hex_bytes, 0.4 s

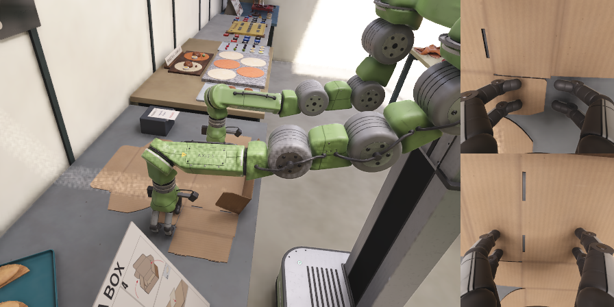R -13 681 917, -1 100 0, -7 0 -100, 123, tips 18 -69 148, 18 70 147, -18 70 147, -18 -70 146. L -139 697 612, 1 100 7, -13 7 -99, 46, tips 18 31 131, 18 -31 130, -18 -31 130, -18 31 131. Base. Camera 697, 4 58 81, 100 -7 0

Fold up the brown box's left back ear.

80080080080080080025B8007EC7F28008008008008008008008008007CA77380789280881AA3C8007F17FA800800800800800800800800800800800800
